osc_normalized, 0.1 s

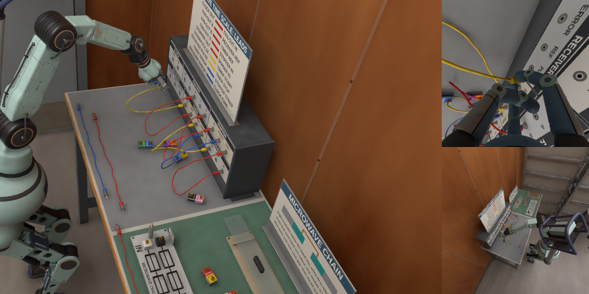R 544 179 143, 53 0 -85, 85 -8 52, 18, tips 0 29 101, 11 1 142, -11 2 143. Base. Camera -18 -1400 1418, 36 64 -68, 92 -36 16

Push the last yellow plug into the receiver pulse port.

[0.058, 0.006, -0.060, -0.019, 0.010, 0.025, 0.96, 0.000, 0.000, 0.000, 0.000, 0.000, 0.000, 0.000, 0.000, 0.000, 0.000, 0.000, 0.000]
